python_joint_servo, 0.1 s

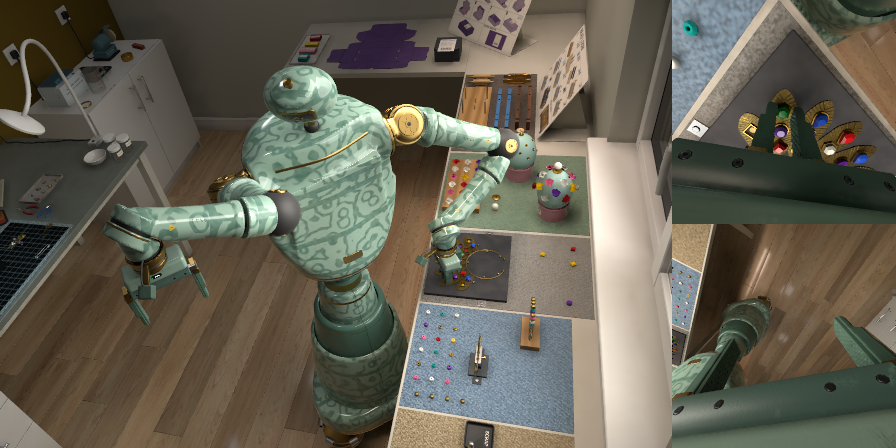R joints 118 -14 68 91 -1 154 27, 361 -448 585, 0 0 -100, 0 -100 0, 110. L joints 36 64 -95 127 52 -77 0, 195 266 34, 0 0 -100, -98 18 0, 18. Torso joints 407. Base. Camera 1184 -343 1397, -70 21 -68, 43 89 -16
right.servo_j([2.056, -0.240, 1.190, 1.589, -0.019, 2.683, 0.477])
right.gripper.move(0.110)
left.servo_j([0.636, 1.115, -1.665, 2.215, 0.909, -1.340, -0.002])
left.gripper.move(0.018)
torso.move(0.407)
base.move(0.000, 0.000, 0.000)

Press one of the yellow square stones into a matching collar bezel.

left.servo_j([0.640, 1.124, -1.663, 2.225, 0.917, -1.345, -0.004])
left.gripper.move(0.029)
